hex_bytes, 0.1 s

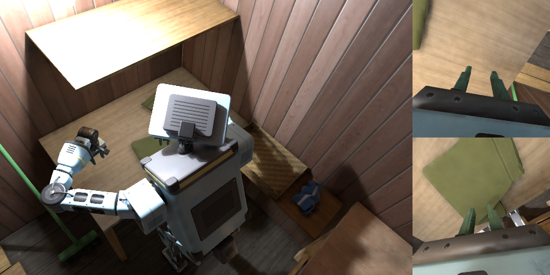R -89 1303 876, -4 100 -4, 97 5 24, 27. L -419 1317 758, 2 100 -2, -64 0 -77, 43. Base. Camera 1446, 9 81 58, 99 -11 0

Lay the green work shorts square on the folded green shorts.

78D7A48417C77A87AEB9D80A73282D80786684E9AE800800800
